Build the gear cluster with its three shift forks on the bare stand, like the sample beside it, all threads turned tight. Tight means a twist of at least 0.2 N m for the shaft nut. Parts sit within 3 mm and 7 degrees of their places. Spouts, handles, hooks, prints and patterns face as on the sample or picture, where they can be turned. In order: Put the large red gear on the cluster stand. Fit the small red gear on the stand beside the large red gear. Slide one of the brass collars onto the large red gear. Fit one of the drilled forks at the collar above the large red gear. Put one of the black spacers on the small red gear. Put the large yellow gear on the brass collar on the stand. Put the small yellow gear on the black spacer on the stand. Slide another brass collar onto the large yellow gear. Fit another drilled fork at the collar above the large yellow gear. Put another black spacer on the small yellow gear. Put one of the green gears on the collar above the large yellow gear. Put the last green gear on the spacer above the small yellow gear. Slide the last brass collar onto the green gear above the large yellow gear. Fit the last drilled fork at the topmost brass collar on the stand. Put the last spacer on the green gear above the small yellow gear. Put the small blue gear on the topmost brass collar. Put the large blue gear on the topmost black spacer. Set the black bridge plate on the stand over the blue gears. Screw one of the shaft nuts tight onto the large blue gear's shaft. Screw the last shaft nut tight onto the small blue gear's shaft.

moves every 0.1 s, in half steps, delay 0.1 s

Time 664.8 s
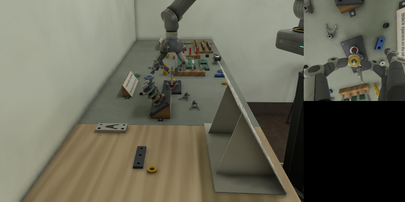C523 R522618618500600500411500545032t500470658i530595676m500526660r470600675e583486572

R500558500e480536504
R500554500e482534503
R500540500e487524505
R501522502e493514505
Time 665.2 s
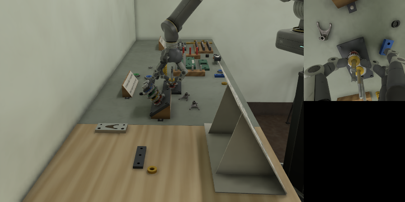C523 R521629618500600500411500545032t500470658i530595676m500526660r470600675e579493573

R500508500e496506501
hold
hold
hold
Rt500504498m500494498
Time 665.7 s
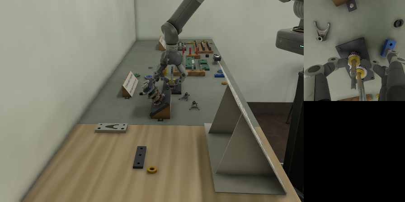C523 R521630618500600500411500545032t500470658i530595676m500526660r470600675e579494573

R500496500t500499500m500499500
R500482500t500498500m500502500
R501462502t500497500m500503500
R503434501t500495500i500508496m500507500r500507496
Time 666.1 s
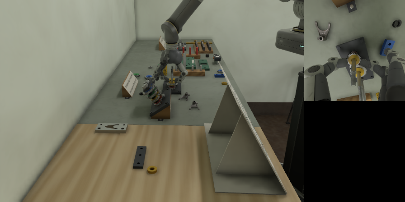C523 R521626618500600500411499545034t500469658i530595676m500527660r470600675e580491573

R510416503i500517491r500514491
R532416509i500519489r500515490
R558426516499498498500i500516489r500514490
R580446522i500511491r500513490
